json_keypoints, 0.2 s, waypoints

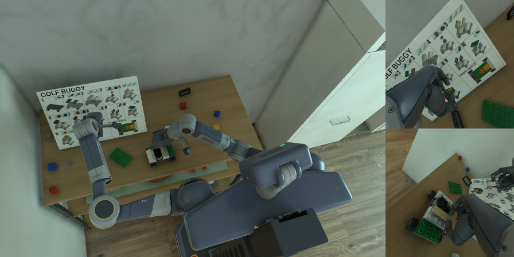R 418 258 57, 20 -1 -98, -4 100 -1, 4, tips 18 33 107, 18 59 108, 7 45 62, -10 42 56, -22 42 51. L 523 501 152, 0 0 -100, -99 12 0, 11, tips 17 -29 107, 18 -65 108, 6 -43 74, -10 -40 66, -22 -39 59. Base. Camera -117 363 1268, 43 -20 -88, -28 -96 9
{"right": {"points": [394.9, 259.2, 175.2, 418.8, 246.2, 57.7, 417.9, 270.4, 57.3], "thumb": [17.6, 32.8, 106.8], "index": [18.3, 58.8, 108.3], "middle": [6.5, 45.2, 62.5], "ring": [-9.7, 42.4, 55.9], "little": [-22.0, 41.9, 50.7]}, "left": {"points": [522.7, 501.0, 271.7, 507.6, 502.5, 151.6, 538.0, 498.9, 151.7], "thumb": [17.2, -28.7, 106.9], "index": [17.8, -65.3, 107.9], "middle": [6.0, -43.4, 74.4], "ring": [-9.6, -40.2, 66.1], "little": [-21.6, -38.8, 59.5]}, "base": [0.0, 0.0, 0.000]}

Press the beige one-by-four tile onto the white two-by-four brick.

{"right": {"points": [394.9, 259.3, 173.8, 418.7, 248.4, 56.2, 418.1, 268.4, 56.0], "thumb": [18.6, 44.8, 100.1], "index": [20.3, 46.6, 100.9], "middle": [6.6, 44.4, 63.0], "ring": [-9.8, 42.6, 55.8], "little": [-21.2, 40.5, 51.8]}, "left": {"points": [522.3, 500.1, 272.2, 506.8, 502.0, 152.1, 538.1, 497.9, 152.2], "thumb": [17.1, -28.6, 106.9], "index": [17.8, -65.2, 107.8], "middle": [6.0, -43.5, 74.6], "ring": [-9.7, -40.3, 65.4], "little": [-21.0, -38.8, 58.9]}, "base": [-0.2, 0.3, 0.000]}
